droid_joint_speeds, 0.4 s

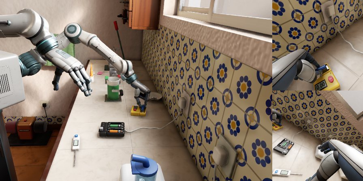R joints 142 20 60 80 99 71 -168, 590 0 271, 0 0 -100, 94 35 0, 93, tips 15 -10 122, 21 103 119, 4 105 123, -13 105 119, -28 101 98. L joints 145 43 4 85 -47 -25 42, 646 417 46, 12 -22 -97, -92 -40 -2, 0, tips 15 -41 122, 15 -64 122, 7 -33 70, -8 -29 64, -17 -31 56. Torso joints 681. Camera 1059 -454 538, -42 82 -39, 88 48 5

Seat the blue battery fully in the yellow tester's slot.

[0.00, 0.00, 0.00, 0.00, 0.00, 0.00, 0.00, 0.00, 0.000, 0.000, 0.000, 0.000, 0.000, 0.000, 0.000, 0.000, 0.000, 0.000, 0.000, 0.000, 0.000, 0.000, 0.000, -0.02, 0.00, -0.01, 0.00, -0.01, 0.03, 0.00, 1.00, 0.000, 0.000, 0.000, 0.000, 0.000, 0.000, 0.000, 0.000, 0.000, 0.000, 0.000, 0.000, 0.000, 0.000, 0.000, 0.000]
